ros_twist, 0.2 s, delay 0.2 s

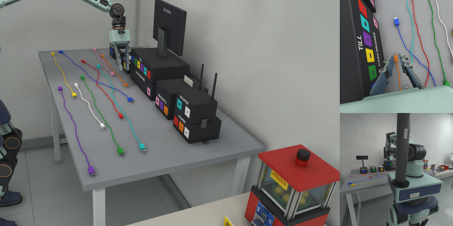R 707 -43 958, 9 -41 -91, -97 -23 0, 23. Base. Camera 477 -1668 1547, 26 85 -46, 96 -25 8

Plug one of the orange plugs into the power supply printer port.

twist: {linear: {x: 0.010, y: 0.002, z: -0.047}, angular: {x: -0.02, y: -0.01, z: -0.01}}
gripper: {position: 0.023}
cmd_vel: {linear: {x: 0.000, y: 0.000}, angular: {z: 0.00}}
